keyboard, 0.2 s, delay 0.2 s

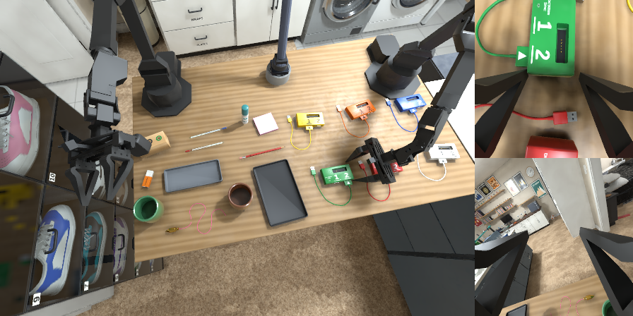R -263 390 81, 14 11 -98, -91 42 -8, 66. L 382 732 238, -56 82 -8, -17 -2 99, 66. Camera 748, -2 93 37, 100 3 0

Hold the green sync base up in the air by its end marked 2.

L> s1
